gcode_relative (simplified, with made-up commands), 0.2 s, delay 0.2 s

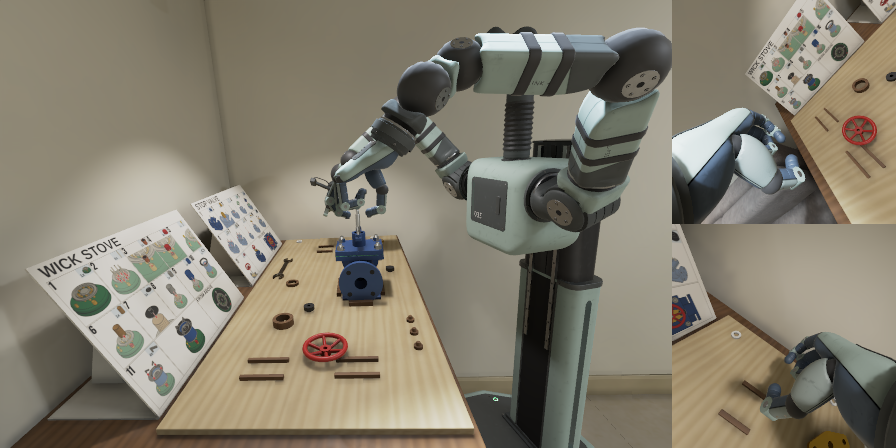R 495 -446 144, 34 -7 -94, -24 -97 -1, 20, tips 13 17 90, 14 63 91, 5 36 62, -8 34 55. L 557 293 298, -1 0 -100, -98 20 1, 11, tips 14 -22 91, 14 -57 92, 5 -36 62, -8 -34 55. Base. Camera 683 775 417, -18 -95 -24, -98 20 -6

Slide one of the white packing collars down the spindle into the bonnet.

T1 G91 G1 X25.3 Y-36.4 Z-24.5 A-0.3 B-0.5 C12.5 S20.3
T2 G91 G1 X-0.1 Y-0.5 Z0.2 A0.0 B0.0 C0.0 S11.5
